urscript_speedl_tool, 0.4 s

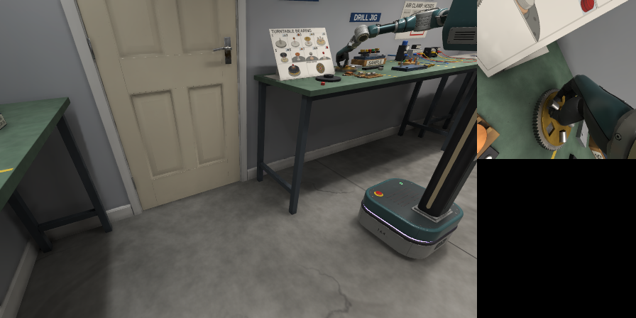R 700 211 1624, 24 95 22, -66 0 75, 6, tips 16 33 124, 15 62 125, 6 45 63, -10 43 56, -22 42 51. Base. Camera 1100, -1 50 87, 100 2 0

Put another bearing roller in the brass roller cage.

speedl(in_tool([0.003, 0.000, 0.004, 0.02, -0.01, 0.00]), a=5)
rq_move(255)
set_thumb([0.000, 0.000, 0.000])
set_index([0.000, 0.000, 0.000])
set_middle([0.000, 0.000, 0.000])
set_ring([0.000, 0.000, 0.000])
set_little([0.000, 0.000, 0.000])
set_base([0.000, 0.000, -0.002])
